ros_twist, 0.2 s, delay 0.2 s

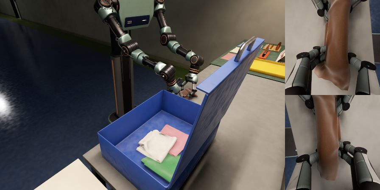R 610 -57 841, 11 38 -92, 99 -2 11, 10, tips 0 -15 142, 12 15 146, -12 9 143. L 610 46 843, 11 -39 -91, -99 -2 -11, 38, tips 0 35 145, 12 -19 146, -12 -21 147. Base. Camera 1163 -826 1458, -64 55 -54, 65 76 0

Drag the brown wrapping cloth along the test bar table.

right_twist: {linear: {x: 0.007, y: -0.001, z: 0.052}, angular: {x: 0.00, y: 0.00, z: 0.00}}
right_gripper: {position: 0.000}
right_thumb: {thumb_x: 0.000, thumb_y: 0.024, thumb_z: -0.009}
right_index: {index_x: 0.000, index_y: -0.023, index_z: -0.007}
right_middle: {middle_x: 0.000, middle_y: -0.020, middle_z: -0.007}
left_twist: {linear: {x: 0.007, y: 0.000, z: 0.050}, angular: {x: 0.00, y: 0.00, z: 0.00}}
left_gripper: {position: 0.001}
left_thumb: {thumb_x: 0.000, thumb_y: -0.021, thumb_z: -0.005}
left_index: {index_x: 0.000, index_y: 0.012, index_z: -0.006}
left_middle: {middle_x: 0.000, middle_y: 0.016, middle_z: -0.005}
cmd_vel: {linear: {x: 0.000, y: 0.000}, angular: {z: 0.00}}
